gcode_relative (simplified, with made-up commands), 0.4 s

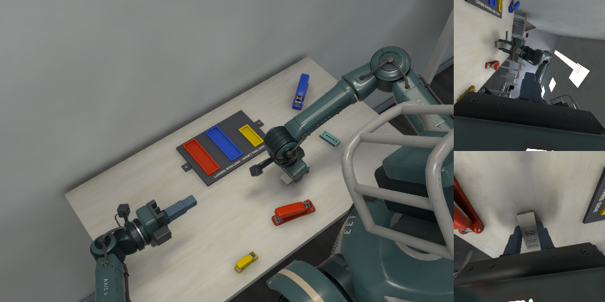R 405 -90 24, 1 -32 -95, 100 0 1, 31. L 419 225 175, -2 -100 0, 1 0 100, 0. Base. Camera -68 467 1124, 47 -34 -81, -59 -81 -1

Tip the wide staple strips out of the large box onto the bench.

T1 G91 G1 X-0.1 Y-9.6 Z0.1 A0.0 B0.0 C0.0 S30.0
